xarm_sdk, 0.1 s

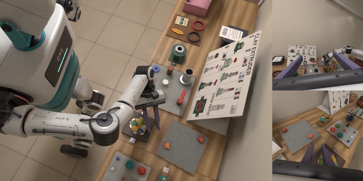R 513 -104 66, 29 -62 -73, -90 -43 0, 31. L 266 321 391, 81 -58 -7, -53 -78 33, 128. Base. Camera 481 -360 1011, -7 40 -91, 98 19 1
right.set_servo_cartesian([512.8, -104.4, 66.4, -179.9, -43.2, -64.6])
right.set_gripper_position(209)
left.set_servo_cartesian([265.8, 320.7, 391.0, 102.0, -70.4, 43.0])
left.set_gripper_position(850)
base.move(0.0, 0.0, 0.0)

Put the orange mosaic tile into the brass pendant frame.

right.set_servo_cartesian([551.6, -130.3, 64.5, -179.8, -42.7, -72.7])
left.set_servo_cartesian([265.9, 320.6, 391.0, 102.0, -70.4, 42.9])
